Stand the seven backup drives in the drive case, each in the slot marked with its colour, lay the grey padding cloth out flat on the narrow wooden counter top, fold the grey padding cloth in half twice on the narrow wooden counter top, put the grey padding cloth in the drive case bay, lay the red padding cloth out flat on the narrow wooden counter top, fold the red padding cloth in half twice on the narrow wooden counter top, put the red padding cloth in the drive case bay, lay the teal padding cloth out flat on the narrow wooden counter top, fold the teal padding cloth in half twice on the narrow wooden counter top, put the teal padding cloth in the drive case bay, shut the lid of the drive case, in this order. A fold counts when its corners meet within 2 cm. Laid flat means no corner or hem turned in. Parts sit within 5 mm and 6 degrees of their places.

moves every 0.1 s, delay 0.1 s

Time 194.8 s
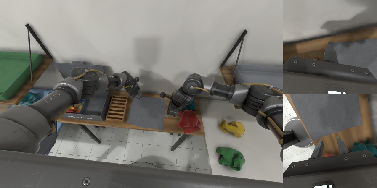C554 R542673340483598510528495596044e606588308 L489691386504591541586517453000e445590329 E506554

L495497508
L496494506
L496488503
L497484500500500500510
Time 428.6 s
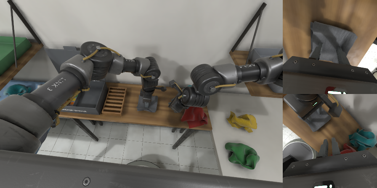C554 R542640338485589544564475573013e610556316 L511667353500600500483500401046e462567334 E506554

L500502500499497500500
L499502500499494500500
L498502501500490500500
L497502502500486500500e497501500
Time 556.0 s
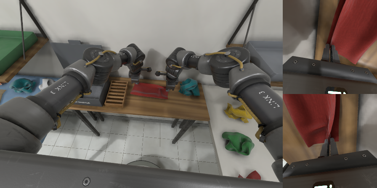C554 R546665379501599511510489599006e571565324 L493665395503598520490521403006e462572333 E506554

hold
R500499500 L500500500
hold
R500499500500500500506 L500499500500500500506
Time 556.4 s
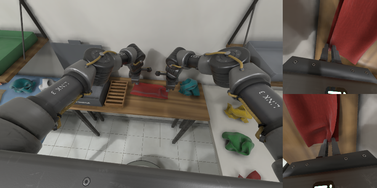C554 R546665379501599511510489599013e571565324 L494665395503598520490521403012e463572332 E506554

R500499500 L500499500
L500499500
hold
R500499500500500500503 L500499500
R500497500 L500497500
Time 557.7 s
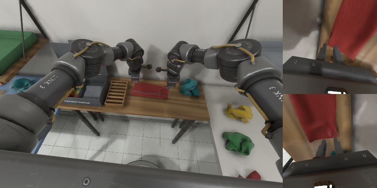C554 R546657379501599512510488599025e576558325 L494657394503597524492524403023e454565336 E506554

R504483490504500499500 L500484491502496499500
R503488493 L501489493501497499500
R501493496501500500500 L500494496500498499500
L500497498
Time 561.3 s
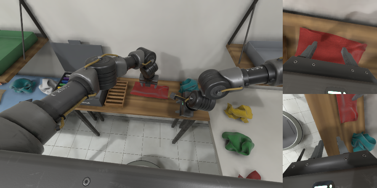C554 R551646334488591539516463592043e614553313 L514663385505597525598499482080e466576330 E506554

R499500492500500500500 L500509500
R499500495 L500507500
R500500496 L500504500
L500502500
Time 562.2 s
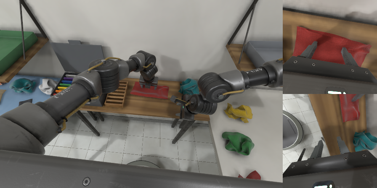C554 R551646330488591539516463592046e614553313 L514667385505597525598500481080e469578329 E506554

L501501494500506500500
L502501492500508500500
L502501491500509500500
L501501490500510500500
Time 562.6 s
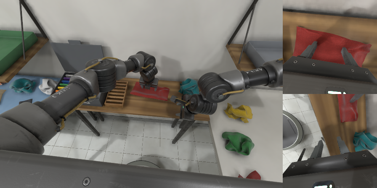C554 R551646330488591539516463592046e614553313 L515667383507597525596500473080e466579329 E506554

L502501489500511500500
L501501489499511500500
L502501489499511500500
L501501490500509500500
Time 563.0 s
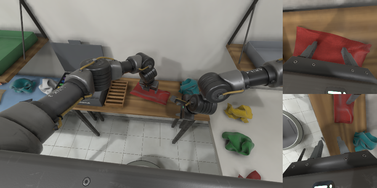C554 R551646330488591539516463592046e614553313 L516667379511597523591500459080e460579331 E506554

L501501492500507500500
L501501494500505500500
L500501497499503500500
hold
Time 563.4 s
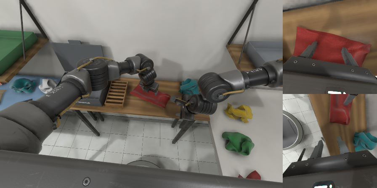C554 R551646331488591539516463592046e614553313 L516667376513597523587500451080e457580332 E506554

hold
L500501499500502500500
L500501499500504500500
L501501498500507500500
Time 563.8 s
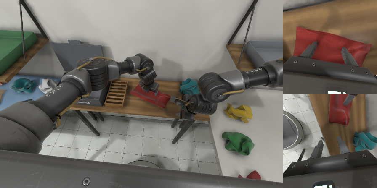C554 R551646331488591539516463592046e614553313 L516667375513597522586500449080e457580332 E506554

L502501497500509500500
L502501496500511499500
L502501496500512499500
L502501496500512500500
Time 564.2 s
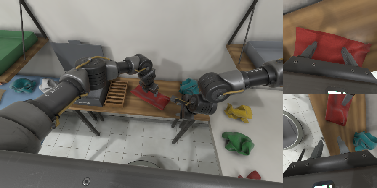C554 R551646331488591539516463592046e614553313 L517667374516597520579500438080e456579332 E506554

L502501496500512500500
L502501496500513500500
L502501497500513500500e499495502
L502501497500512500500
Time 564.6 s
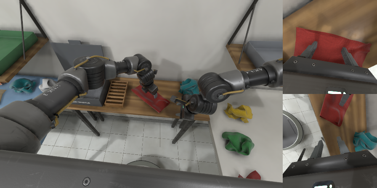C554 R551646331488591539516463592046e614553313 L517667373519597518567500426080e454579333 E506554

L501501496500512500500
L501501496500512500500
L501501497499513500500
L501501497500512500500
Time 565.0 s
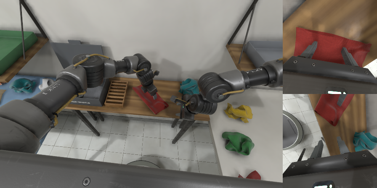C554 R551646331488591539516463592046e614553313 L518667371522597514554500416080e454577333 E506554

L501501497500512500500
L501501497500512500500
L501501497500513500500
L501501496500513500500
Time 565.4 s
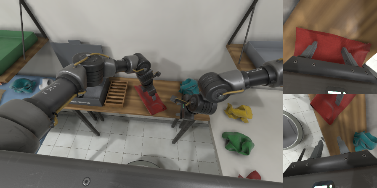C554 R551646331488591539516463592046e614553313 L518667370524597509536500407080e454576334 E506554

L501501496500512500500
L501501496500512500500
L501501496500512500500
L500501495500512500500
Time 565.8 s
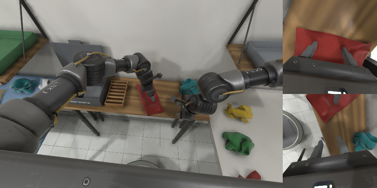C554 R551646331488591539516463592046e614553313 L519667369525597506522500402080e454575334 E506554

L500501493500513500500
L499501491500513500500
L499501490500512500500
L498501489500511500500
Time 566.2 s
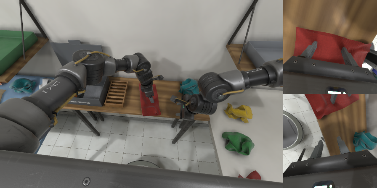C554 R551646331488591539516463592046e614553313 L519667366526597501505500400080e454574334 E506554

L499501489500511500500
L499501491499509500500e500495501
L499501494499506500500
L500501497500503500500
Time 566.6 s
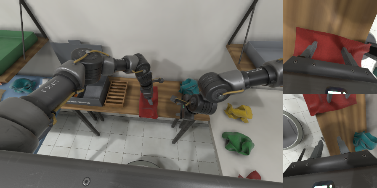C554 R551646331488591539516463592046e614553313 L518667362526597497491500400080e453572335 E506554

hold
hold
hold
R499501500500500500504 L500498499500500500497
R497501500500500500507 L499493499500500500495
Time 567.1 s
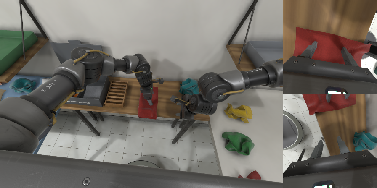C554 R551646331488591539516463592046e614553313 L518667361526597497490500401080e453572335 E506554

R495501499 L499486499
R493501498500499500503 L497481498501500500496
R491501498502499500500 L494481494504500500500
R488502498503498501504 L491481489507500500497
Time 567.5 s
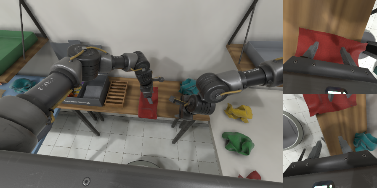C554 R549647330488591539515463592056e612554314 L518662361526597498490500401073e450569336 E506554

R484503498505497501500 L487483484511500499500
R482504498506496501500 L483485479514500499500
R481505497507496501500 L482485476515500499500
R481505497507496502504 L482486476515500499500
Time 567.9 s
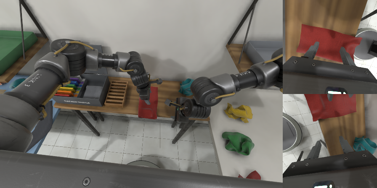C554 R542648329485588545512457589060e606559317 L512654353527595515490518402070e435565338 E506554

R480506497507497501500e482514507 L484491475515500499500e484498501
R480507498507497501500e477512508 L486497474515500499497e492501498
R478508498507498500500e469513509 L489503474515500499500
R477509498506500500500 L490507475514500499500
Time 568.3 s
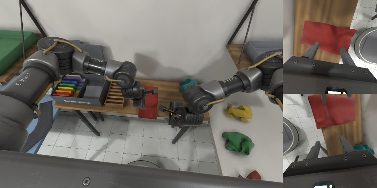C554 R535650329481584552509449586064e600563319 L506651345528590533491536407070e431565338 E506555

R477510498506500499500 L492509475513500499500
R478510498506500499503 L493509475513500499500
R480510498506500499500 L494510478512500499500
R484511499504500500500 L496510484509500499500
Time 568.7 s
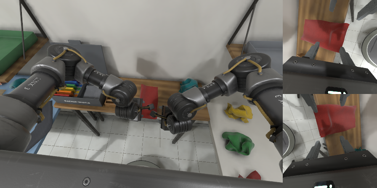C554 R526654328482579558508442581064e585569322 L503654334530582549492553416067e435572336 E506554

R490512501502500500500 L498511491506500500500e512515497
R497513503501500500500 L500512497e503510498
R500513503501500500500 L500513502e496505499
R501512503 L499514503e492502500
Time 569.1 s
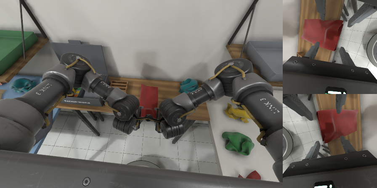C554 R522659328482577561508439579067e579574322 L502659330531577557492561421067e440578334 E506554

R500511502 L499512503e494499500
R500510502 L500511502
R500508501e503501499 L501508502
R501506502e505503497 L501505502500500499500
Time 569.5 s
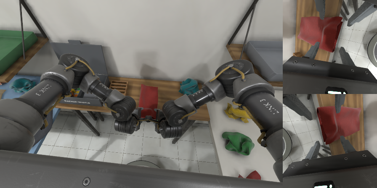C554 R522664329482576562508438578067e581575321 L501664331530577557492561421067e438579334 E506554

hold
hold
hold
hold
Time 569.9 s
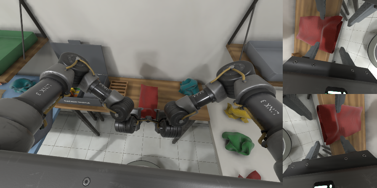C554 R522666330482576562508438578067e582576321 L501665332530576557492561421067e438578334 E506554

hold
R500503501503500500503 L501502501
R500507503506500499505 L501504504
R500508505507500499500 L500504506
